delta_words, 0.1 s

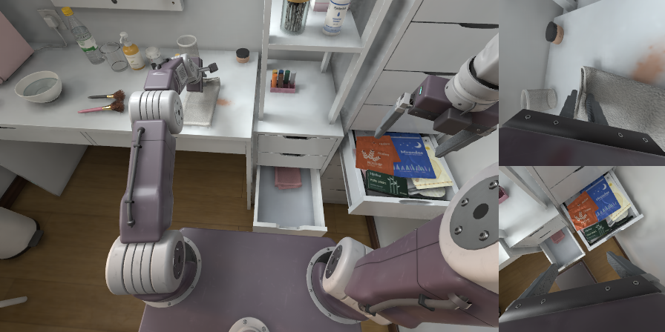R 337 371 290, 7 98 16, 91 0 -41, 110. L -186 586 767, 5 70 71, -4 71 -70, 23. Camera 1375, 0 85 52, 100 0 0

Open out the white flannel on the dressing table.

R right 0 tipaway 0 L right 6 up 27 near 12 tipnear 3 ccw 7 tipright 6 open 13
